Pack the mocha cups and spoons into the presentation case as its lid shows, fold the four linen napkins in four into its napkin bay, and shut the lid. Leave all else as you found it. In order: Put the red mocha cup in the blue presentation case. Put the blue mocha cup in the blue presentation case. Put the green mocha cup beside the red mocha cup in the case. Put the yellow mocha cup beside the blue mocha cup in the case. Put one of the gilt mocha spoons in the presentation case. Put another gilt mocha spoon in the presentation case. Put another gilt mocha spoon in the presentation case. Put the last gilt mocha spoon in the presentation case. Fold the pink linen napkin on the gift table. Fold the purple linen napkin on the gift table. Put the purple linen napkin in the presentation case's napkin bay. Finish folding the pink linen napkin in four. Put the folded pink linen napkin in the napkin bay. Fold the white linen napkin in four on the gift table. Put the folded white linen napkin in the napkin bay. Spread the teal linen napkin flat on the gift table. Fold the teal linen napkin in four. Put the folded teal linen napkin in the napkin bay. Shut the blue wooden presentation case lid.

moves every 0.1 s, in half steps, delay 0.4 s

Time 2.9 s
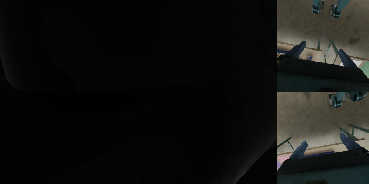C514 R528536389501600499424500436110e597506373 L450535338500600500423500436110e395486287

hold
B501499500
B503497499
B506493497
B510489496
B514485495
B517482493
B519479492
B521477491
B524474490
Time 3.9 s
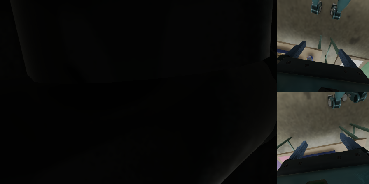C514 R529536392501600500423500436110e598506376 L451535342500600500423500437110e396486291

B527471489
B529468488
B531466487
B533464486
B534463486
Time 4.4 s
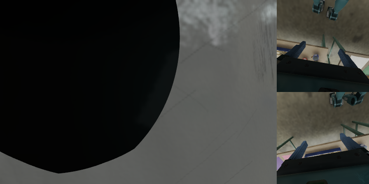C514 R535536407501600500421500438110e603506388 L455535359500600500421500439110e398486310

B535461486
B536460485
B537459485
B537460485
B537460485
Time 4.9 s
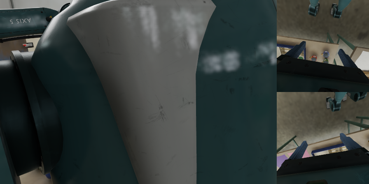C514 R545536430501600499418500442110e612506408 L463535386500600500418500443110e404486340

B536460485
B536460485
B535461485
B534463486
B532464487
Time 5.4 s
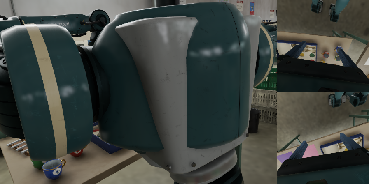C514 R558536456501600499415500447110e624506430 L474536417500600500415500447110e412486374

B531466487
B529468488
B527471489
B524474490
B522477491
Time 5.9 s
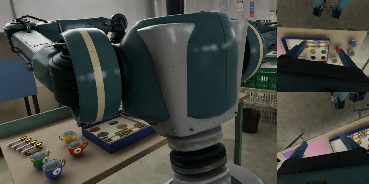C514 R571536480500600499413500451110e636506451 L486536446500600499412500452110e422486406

B519479492
B516482493
B513486495
B510490496
B506493497
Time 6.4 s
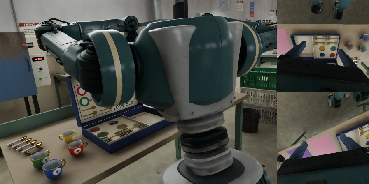C514 R583537498500600499411500455110e646506466 L495536466500600499410500456110e430486429

hold
hold
hold
hold
hold
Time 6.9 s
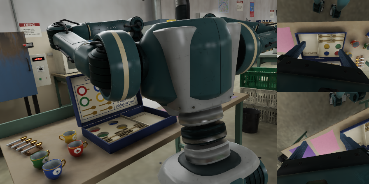C514 R588537506500600499410500457110e650506472 L500536476500600499410500457110e434486440

hold
hold
L490506497500496500480
L476512492500492500500
L456522482500486500500
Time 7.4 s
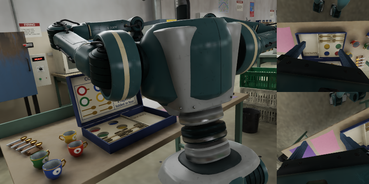C514 R588536506500600499410500457110e651506472 L500536476500600500410500457110e434486440

L441532476500480500500
L430538473500474500500
L426538473500474500500
L424538471500474500500
L424538471500474500500e452520434
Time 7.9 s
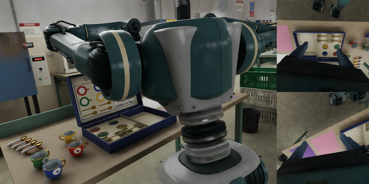C514 R588536506500600499410500457110e651506472 L495538474500600500412500452091e430487437

L424538471500474500500
L426538473499474502500
L424538471499474502500
L424538471500474500500
L424538471500474500500
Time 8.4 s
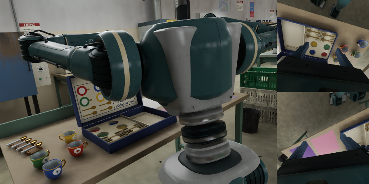C514 R588536506500600499410500457110e651506472 L476548467500600500426500433090e415494422

L426540473500474500500
L426538473499474502500
L424538471499474502500e488516432
L424538471500474500500e493512432
L426538473502474501500
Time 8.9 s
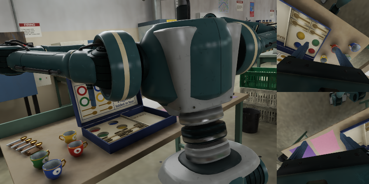C514 R588536506500600499410500457110e651506472 L456558459501600500444500417090e406501403

L426538473502474501500
L432534475500476500500
L450526480500482500500
L470518487499488502500
L485508494
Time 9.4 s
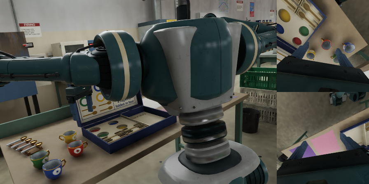C514 R588536506500600499410500457110e651506472 L436568452500600500465500406090e403507384

hold
hold
hold
L500508503500500500494
L500520503
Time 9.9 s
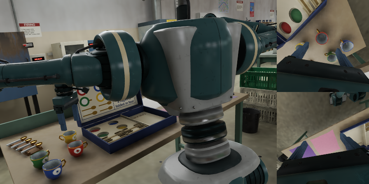C514 R588536506500600499410500457110e651506472 L425575447500600500479500402090e403509376

L502540504
L502556504
L501562506
L501560506
L502556504
L502552501
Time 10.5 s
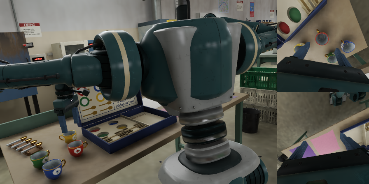C514 R588536506500600499410500457110e651506473 L425579448500600500479500402084e403510377

L500546500
L500540500
L500530500e500502513
L500520500
L499508502
